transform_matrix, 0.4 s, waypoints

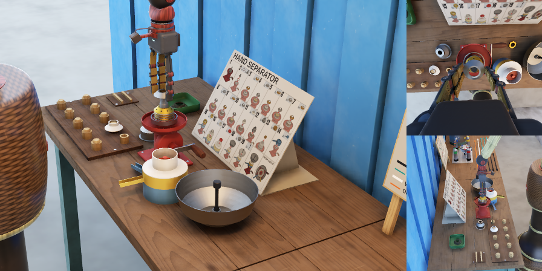R 573 99 213, 0 -1 -100, 4 -100 1, 56. Camera -122 -1538 956, 40 80 -45, 90 -44 1
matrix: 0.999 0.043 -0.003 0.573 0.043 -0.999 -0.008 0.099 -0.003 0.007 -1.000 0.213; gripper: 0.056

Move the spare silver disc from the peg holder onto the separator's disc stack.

matrix: 0.999 0.042 -0.004 0.572 0.042 -0.999 -0.001 0.097 -0.004 0.001 -1.000 0.185; gripper: 0.048
